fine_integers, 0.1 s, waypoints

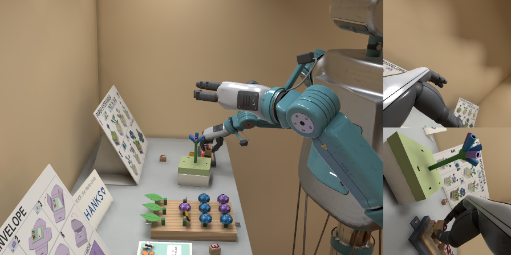R 277 -559 74, -1 -48 -88, 95 -28 14, 11, tips 15 29 124, 15 64 125, 7 45 63. L 496 131 498, -19 -97 -13, -98 19 1, 96, tips 15 12 123, 21 -106 124, 4 -106 125. Base. Camera 825 931 705, -29 -90 -32, -96 29 4
27666,-55930,7371,21951,15874,-4199,1060,1490,2874,12430,1510,6409,12514,657,4460,6310,49566,13087,49808,11594,-13868,10006,9600,1514,1195,12311,2122,-10562,12426,407,-10615,12531,0,0,0

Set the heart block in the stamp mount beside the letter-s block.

27607,-55995,6961,21958,15909,-4208,0,1631,4345,12000,1771,4937,12022,656,4463,6302,49511,13068,49864,11629,-13887,10007,9600,1513,1192,12311,2123,-10561,12426,407,-10614,12531,-7,-12,-1
